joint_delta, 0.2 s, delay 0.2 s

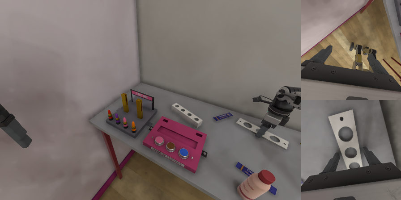R joints 65 62 -77 42 -91 76 -54, 450 -589 17, 0 1 -100, 56 -83 -1, 73. L joints 120 78 -100 126 -74 102 -126, 320 310 253, 0 0 -100, 8 -100 0, 110. Torso joints 406. Base. Camera 126 -10 494, 79 -9 -60, -12 -99 0

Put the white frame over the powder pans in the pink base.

R496498500497501495499500 B500500500
